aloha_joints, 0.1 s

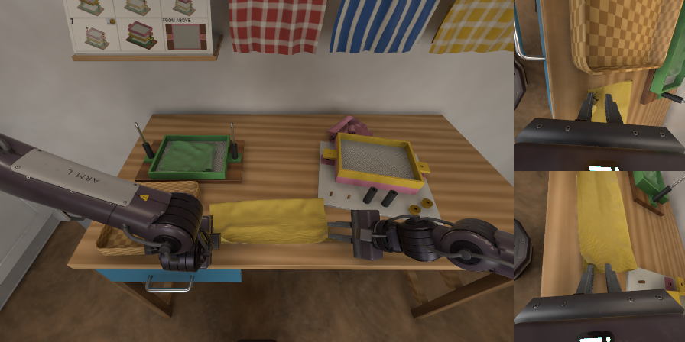R joints 92 86 -127 124 -16 -2 -165, 434 -209 33, 47 54 -70, 83 0 55, 20. L joints 103 32 -128 131 -61 -45 93, 419 127 35, 56 0 -83, 83 0 56, 20. Torso joints 684. Base. Head 0 47. Camera 135 -1 595, 68 0 -73, 0 -100 0
[1.795, 0.551, -2.233, 2.279, -1.057, -0.786, 1.624, 0.18, 1.611, 1.495, -2.219, 2.170, -0.286, -0.043, -2.881, 0.18, 0.684, 0.000, 0.000, 0.000, -0.001, 0.820]

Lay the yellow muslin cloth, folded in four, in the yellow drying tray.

[1.825, 0.563, -2.210, 2.354, -1.137, -0.777, 1.710, 0.18, 1.636, 1.602, -2.192, 2.216, -0.363, -0.011, -2.914, 0.18, 0.684, 0.000, 0.000, 0.000, -0.001, 0.820]
